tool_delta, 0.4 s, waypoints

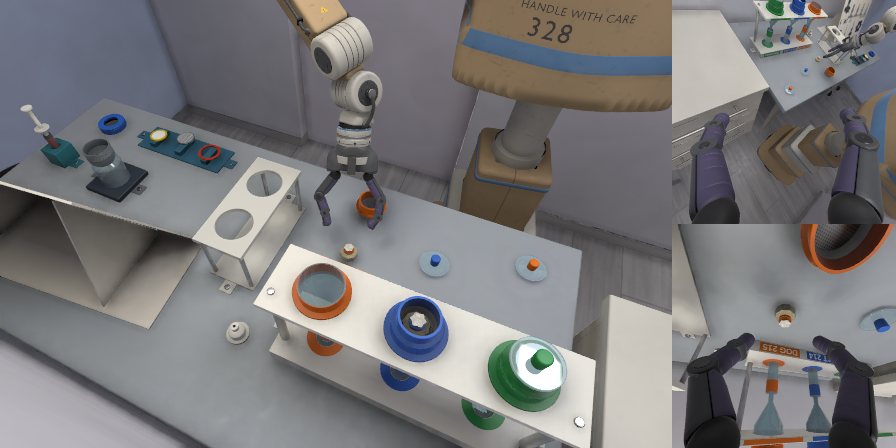R 16 604 455, -5 87 -49, 100 0 -9, 69, tips 0 -43 146, 0 42 147. L 710 329 412, -76 61 -20, -50 -36 79, 126, tips 0 75 146, 0 -74 147. Base. Camera 688, -1 80 59, 100 2 0

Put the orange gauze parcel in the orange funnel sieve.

R504499516500500500501t500499500i500500500 L500499500500500500500 B500500500
